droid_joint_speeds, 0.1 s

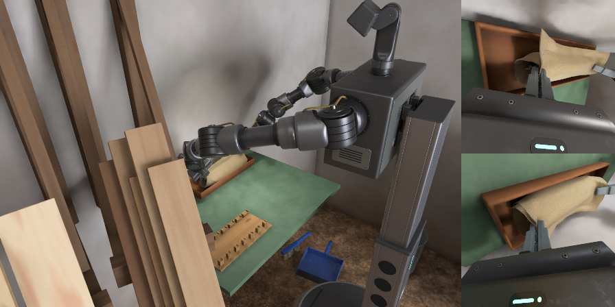R joints 74 20 -115 64 -15 9 -45, 678 -83 69, 34 59 -73, -19 80 57, 3. L joints 77 23 -118 56 -19 21 -52, 693 164 70, 27 -56 -79, -24 -83 50, 3. Torso joints 883. Base. Camera -264 1115 963, 55 -66 -51, -78 -62 -5

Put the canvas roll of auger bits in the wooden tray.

[-0.07, -0.07, 0.01, -0.18, -0.05, 0.15, 0.04, 0.96, -0.10, -0.03, 0.01, -0.12, 0.04, 0.10, -0.01, 1.00, -0.001, 0.000, 0.000, 0.00]
